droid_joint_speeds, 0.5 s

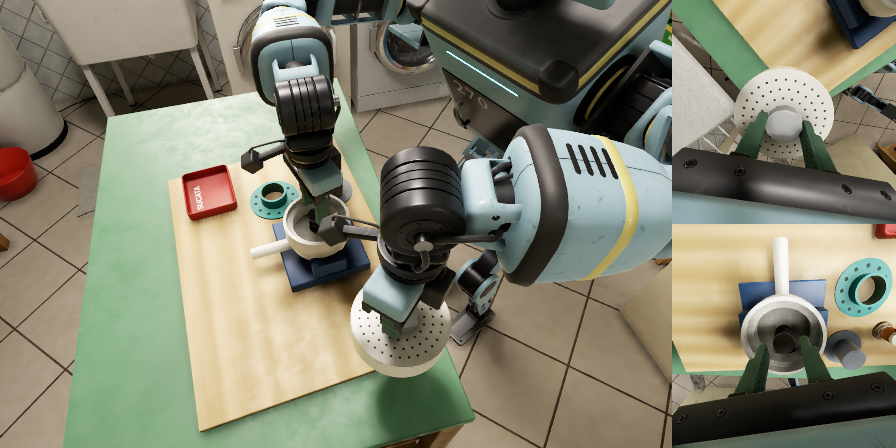R joints 135 7 -95 76 -76 91 -107, 538 11 977, 1 -1 -100, -9 -100 1, 38. L joints 154 38 -115 82 116 -91 150, 569 265 1047, 0 0 -100, -93 -36 0, 42. Torso joints 361. Base. Camera 752 424 1536, -32 -52 -80, -83 56 -4

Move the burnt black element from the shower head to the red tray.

[-0.06, 0.01, -0.09, 0.05, -0.04, -0.12, 0.03, 0.68, 0.00, 0.00, 0.00, 0.00, 0.00, 0.00, 0.00, 0.71, -0.001, 0.000, 0.000, 0.000]
